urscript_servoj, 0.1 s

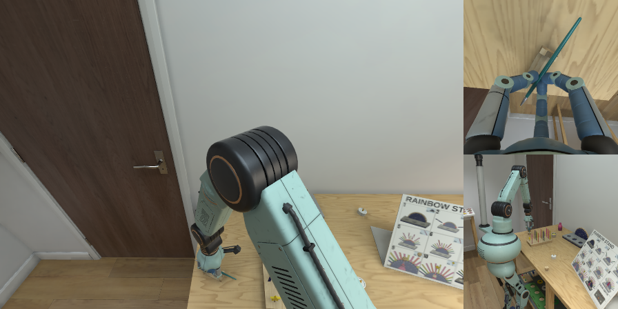R joints -24 38 120 -6 18 -112, 378 170 52, 0 0 -100, -78 62 0, 4, tips 0 -12 147, 7 6 145, -6 6 145. Torso joints 317. Base. Head -15 35. Camera 53 186 787, 79 -22 -57, -27 -96 0
servoj([-0.4128, 0.6569, 2.0964, -0.1100, 0.3170, -1.9555])
rq_move(247)
set_thumb([0.000, -0.012, 0.147])
set_index([0.007, 0.006, 0.145])
set_middle([-0.006, 0.006, 0.145])
set_torso([0.317])
set_base([0.000, 0.000, 0.0000])
set_head([-0.2703, 0.6077])

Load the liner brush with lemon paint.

servoj([-0.4113, 0.6586, 2.0937, -0.1026, 0.3200, -1.9639])
rq_move(255)
set_thumb([0.000, -0.004, 0.143])
set_index([0.001, 0.001, 0.141])
set_middle([-0.001, 0.001, 0.141])
